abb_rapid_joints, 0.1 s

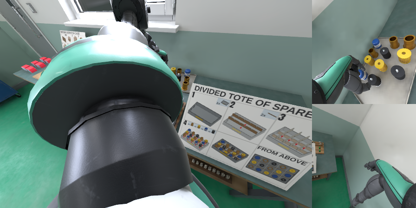R joints 10 124 32 102 117 -79 28, 417 -310 527, 0 0 -100, 100 0 0, 96, tips 15 -12 123, 21 106 124, 4 106 125, -13 107 122, -28 104 102. L joints -35 118 -47 58 49 44 87, 318 761 111, -1 0 -100, -98 -20 1, 25, tips 15 -19 125, 15 -74 126, 7 -43 75, -10 -40 66, -22 -39 59. Torso joints 282. Base. Head 71 48. Camera 62 74 532, 15 63 -76, 94 -33 -8
T_ROB_R: MoveAbsJ [9.8,123.9,31.6,102.5,116.5,-79.2,28.0], vmax, fine, tool0;
T_ROB_R: g_MoveTo 96.0;
T_ROB_R: Set_thumb [15.0,-12.0,123.1];
T_ROB_R: Set_index [21.1,105.6,124.2];
T_ROB_R: Set_middle [4.0,106.3,125.3];
T_ROB_R: Set_ring [-12.5,106.7,121.6];
T_ROB_R: Set_little [-28.1,104.4,102.2];
T_ROB_L: MoveAbsJ [-35.5,118.0,-46.8,57.7,48.9,44.1,86.7], vmax, fine, tool0;
T_ROB_L: g_MoveTo 25.1;
T_ROB_L: Set_thumb [14.8,-18.7,124.6];
T_ROB_L: Set_index [15.3,-74.2,125.8];
T_ROB_L: Set_middle [6.5,-43.4,74.5];
T_ROB_L: Set_ring [-9.9,-40.0,65.8];
T_ROB_L: Set_little [-21.6,-39.4,59.3];
Set_torso [281.9];
Set_base [0.0,0.0,0.0];
Set_head [70.7,48.3];

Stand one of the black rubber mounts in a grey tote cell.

T_ROB_R: MoveAbsJ [9.8,123.9,31.6,102.5,116.6,-79.2,28.1], vmax, fine, tool0;
T_ROB_R: Set_thumb [14.9,-12.0,123.1];
T_ROB_L: MoveAbsJ [-38.1,115.3,-43.4,56.1,48.0,43.1,85.9], vmax, fine, tool0;
T_ROB_L: g_MoveTo 33.2;
T_ROB_L: Set_thumb [14.8,-12.7,124.6];
T_ROB_L: Set_index [15.4,-81.2,125.8];
T_ROB_L: Set_middle [6.5,-43.5,73.8];
T_ROB_L: Set_ring [-9.9,-40.1,65.7];
T_ROB_L: Set_little [-21.3,-39.5,59.4];
Set_base [0.1,0.0,0.0];
